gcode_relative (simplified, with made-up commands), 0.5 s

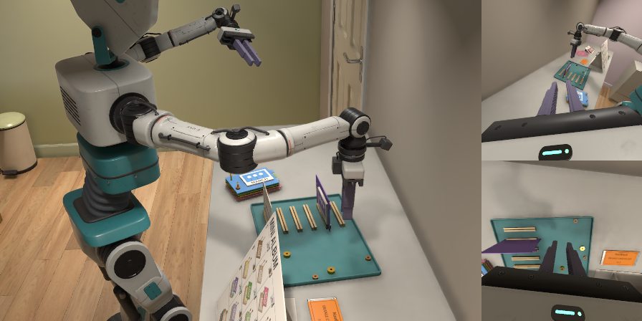R 456 -569 952, -2 2 -100, -56 -83 -1, 24. L 589 74 1166, -5 -91 -41, -95 -8 29, 22. Base. Camera -340 -1430 1761, 43 76 -49, 85 -52 -6

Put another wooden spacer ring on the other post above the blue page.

T1 G91 G1 X15.3 Y-56.7 Z-69.1 A-0.8 B-0.5 C0.0 S23.9
